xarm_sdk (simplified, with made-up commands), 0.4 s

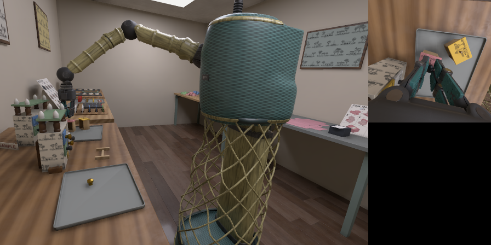R 820 -527 117, 0 -1 -100, -96 27 0, 15. Base. Camera 719 800 394, -45 -86 -25, -89 45 6
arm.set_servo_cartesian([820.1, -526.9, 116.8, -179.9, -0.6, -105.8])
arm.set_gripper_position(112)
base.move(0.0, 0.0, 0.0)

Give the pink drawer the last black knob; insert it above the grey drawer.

arm.set_servo_cartesian([820.7, -527.2, 103.9, -179.8, -0.6, -105.8])
arm.set_gripper_position(0)
